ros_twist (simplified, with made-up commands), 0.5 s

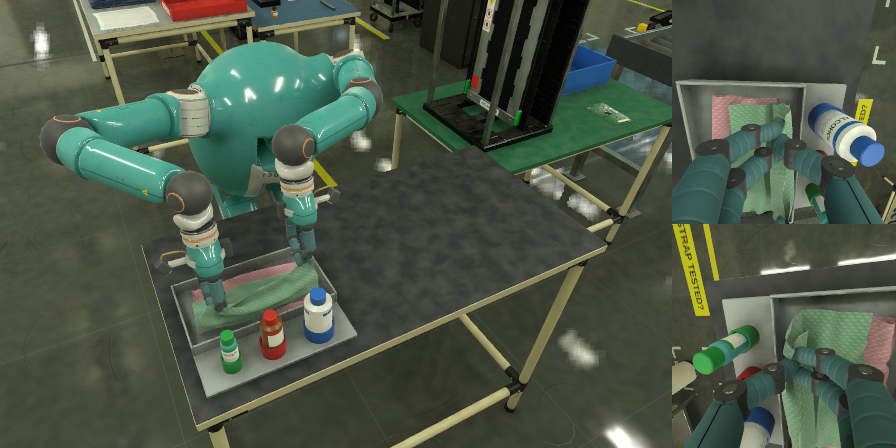R 586 -359 91, 21 -2 -98, -97 9 -21, 0, tips 0 4 142, 12 17 144, -12 15 146. L 579 -174 120, 19 -4 -98, 98 -9 19, 0, tips 0 -3 143, 12 -10 144, -12 -1 146. Base. Camera 1188 -483 798, -64 40 -66, 52 85 1

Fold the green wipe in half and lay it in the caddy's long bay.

right_twist: {linear: {x: 0.022, y: -0.001, z: -0.027}, angular: {x: -0.03, y: -0.25, z: 0.00}}
right_gripper: {position: 0.000}
right_thumb: {thumb_x: 0.000, thumb_y: 0.000, thumb_z: 0.000}
right_index: {index_x: 0.000, index_y: 0.000, index_z: 0.000}
right_middle: {middle_x: 0.000, middle_y: 0.000, middle_z: 0.000}
left_twist: {linear: {x: 0.059, y: -0.005, z: -0.003}, angular: {x: 0.01, y: -0.24, z: 0.00}}
left_gripper: {position: 0.000}
left_thumb: {thumb_x: 0.000, thumb_y: 0.000, thumb_z: 0.000}
left_index: {index_x: 0.000, index_y: 0.000, index_z: 0.000}
left_middle: {middle_x: 0.000, middle_y: 0.000, middle_z: 0.000}
cmd_vel: {linear: {x: 0.000, y: 0.000}, angular: {z: 0.000}}
